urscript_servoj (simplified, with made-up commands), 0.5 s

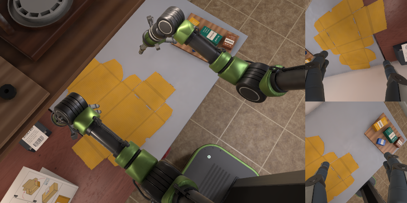R joints 0 20 84 16 -78 122, 646 -231 1015, 6 -30 -95, -59 -78 21, 126, tips 0 -75 146, 12 74 147, -12 74 147. L joints -2 31 67 -18 -73 -118, 709 188 1016, 6 -29 -95, 60 78 -20, 126, tips 0 75 145, 12 -74 147, -12 -74 147. Torso joints 792. Base. Camera 330 244 1994, 18 -26 -95, -81 -59 0
right: servoj([-0.0025, 0.3544, 1.4694, 0.2806, -1.3678, 2.1268])
right: rq_move(0)
right: set_thumb([0.000, -0.075, 0.146])
right: set_index([0.012, 0.074, 0.147])
right: set_middle([-0.012, 0.074, 0.147])
left: servoj([-0.0386, 0.5430, 1.1745, -0.3084, -1.2740, -2.0614])
left: rq_move(0)
left: set_thumb([0.000, 0.075, 0.145])
left: set_index([0.012, -0.074, 0.147])
left: set_middle([-0.012, -0.074, 0.147])
set_torso([0.792])
set_base([0.000, 0.000, 0.0000])

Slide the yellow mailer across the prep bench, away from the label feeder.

right: servoj([-0.0022, 0.3543, 1.4564, 0.2814, -1.3560, 2.1229])
left: servoj([-0.0383, 0.5425, 1.1603, -0.3095, -1.2604, -2.0572])
set_torso([0.768])
